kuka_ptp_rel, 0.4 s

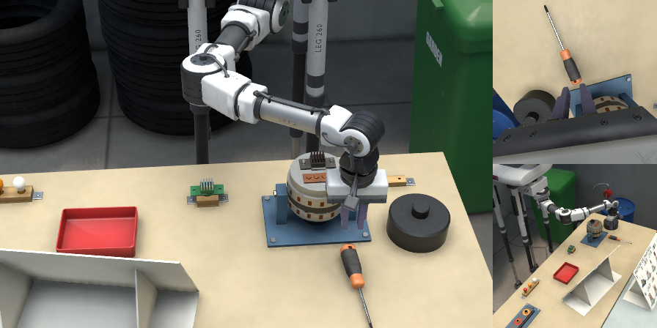R joints 30 96 -85 84 96 -95 -121, 807 126 123, 1 1 -100, -8 -100 -1, 20. Torso joints 648. Base. Camera 1876 -158 1261, -74 5 -67, 8 100 0

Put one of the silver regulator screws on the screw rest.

PTP_REL {A1 6.17, A2 6.13, A3 4.29, A4 11.45, A5 7.46, A6 -2.62, A7 49.38}
SET_torso({t1 4.0})
